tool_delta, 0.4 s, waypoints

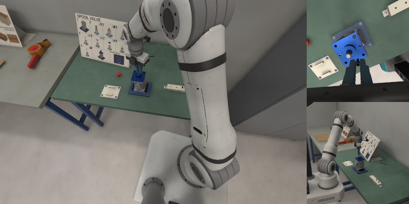R -79 554 501, 1 100 -1, 86 -1 -51, 8. Camera 767, 0 88 47, 100 0 0

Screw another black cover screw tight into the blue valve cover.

R473462526500500457492
